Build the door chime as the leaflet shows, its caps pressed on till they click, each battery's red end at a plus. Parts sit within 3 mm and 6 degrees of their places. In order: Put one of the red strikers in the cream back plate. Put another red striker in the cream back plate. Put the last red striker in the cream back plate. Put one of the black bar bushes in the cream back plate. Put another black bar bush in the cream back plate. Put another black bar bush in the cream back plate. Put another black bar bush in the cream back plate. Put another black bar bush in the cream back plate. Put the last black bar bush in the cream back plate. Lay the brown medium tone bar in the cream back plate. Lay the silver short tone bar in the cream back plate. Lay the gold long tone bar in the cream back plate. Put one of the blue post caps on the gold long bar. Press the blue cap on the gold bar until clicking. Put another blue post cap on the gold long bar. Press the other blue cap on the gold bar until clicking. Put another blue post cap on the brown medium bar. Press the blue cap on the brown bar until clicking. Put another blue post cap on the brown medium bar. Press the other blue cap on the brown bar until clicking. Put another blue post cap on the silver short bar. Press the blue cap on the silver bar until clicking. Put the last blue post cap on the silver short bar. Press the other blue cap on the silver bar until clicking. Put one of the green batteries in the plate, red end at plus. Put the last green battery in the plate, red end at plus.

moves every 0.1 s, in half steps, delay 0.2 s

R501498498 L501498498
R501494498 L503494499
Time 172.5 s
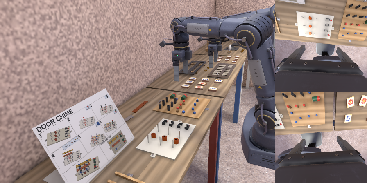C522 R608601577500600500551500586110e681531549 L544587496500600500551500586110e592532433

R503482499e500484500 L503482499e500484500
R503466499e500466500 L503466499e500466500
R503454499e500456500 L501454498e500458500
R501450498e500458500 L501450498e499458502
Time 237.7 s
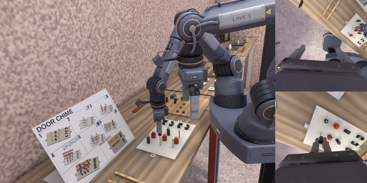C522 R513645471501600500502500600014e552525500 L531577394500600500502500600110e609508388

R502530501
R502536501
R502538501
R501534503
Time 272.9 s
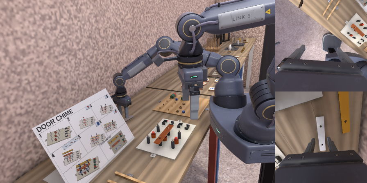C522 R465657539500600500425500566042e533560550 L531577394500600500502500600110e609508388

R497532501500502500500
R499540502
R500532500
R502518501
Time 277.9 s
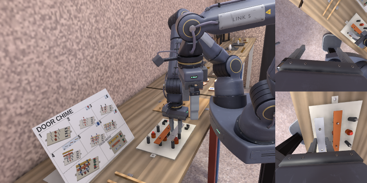C522 R532648473501600500415501552028e548526517 L531577394500600500502500600110e609508388

R502514501
R502514501
R502514501
R502512501
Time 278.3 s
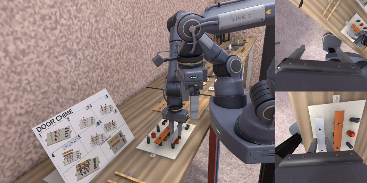C522 R532652473501600500415501552028e546528515 L531577394500600500502500600110e609508388

R502510501
hold
hold
hold
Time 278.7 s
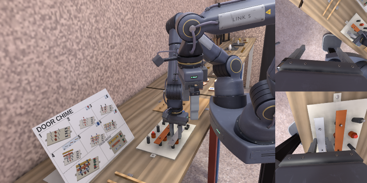C522 R532655473501600500415501552028e545530513 L531577394500600500502500600110e609508388

R501500503499500502510
hold
R501500503500500500500
hold
hold
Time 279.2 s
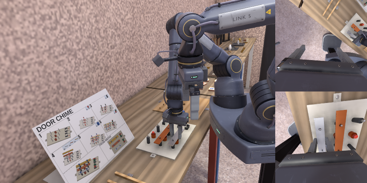C522 R532655473500600500415500552028e545530512 L531577394500600500502500600110e609508388

hold
R502486501
R502462501e514484525
R496442509e524474544
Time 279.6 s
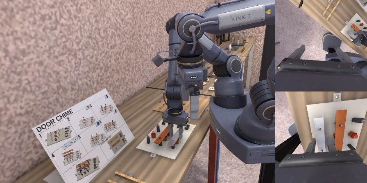C522 R532655473500600500415500552038e545530513 L531577394500600500502500600110e609508388

R487430523499504502500e532468555
R469438542497512501500e532472562
R449458564495524502500e526482566
R441480576493532506500e519494561
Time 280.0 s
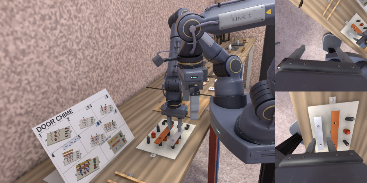C522 R531644475500600500415500553038e550525521 L531577394500600500502500600110e609508388

R439492579493536508500e516498553
R440496578493536508500
R441498576493536508500
R436498576495538509500
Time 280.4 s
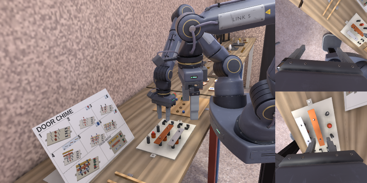C522 R517638492495600495432500573038e555522537 L531577394500600500502500600110e609508388

R435498574495538509500
R432498570496538511500
R430500565496536511500
R422498562498536512500
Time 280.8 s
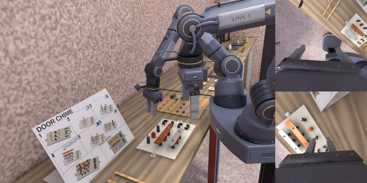C522 R504638507488599493452501588038e556524542 L531577394500600500502500600110e609508388

R420498557498536510500
R417498554498538510500
R415498548499538513500
R414498544499536513500
